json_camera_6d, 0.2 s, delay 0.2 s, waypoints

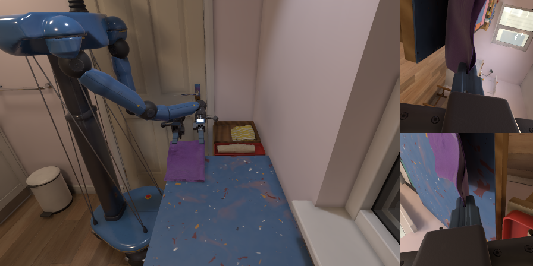R 9 51 1150, 3 93 -35, 5 35 93, 2. L -139 54 1156, -4 70 -72, -6 -72 -69, 2. Base. Camera 1504, -5 -87 -48
{"right": {"position": [0.009, 0.051, 1.150], "rotation": [-0.999, 0.042, 0.033, 0.046, 0.353, 0.935], "gripper": 0.002}, "left": {"position": [-0.139, 0.054, 1.156], "rotation": [0.997, -0.013, -0.070, -0.058, -0.718, -0.693], "gripper": 0.002}, "base": [0.000, 0.000, 0.000]}

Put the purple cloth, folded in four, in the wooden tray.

{"right": {"position": [0.007, 0.020, 1.134], "rotation": [-0.999, 0.038, 0.029, 0.040, 0.350, 0.936], "gripper": 0.003}, "left": {"position": [-0.140, 0.024, 1.139], "rotation": [0.997, -0.012, -0.070, -0.058, -0.718, -0.694], "gripper": 0.003}, "base": [0.000, 0.000, 0.000]}
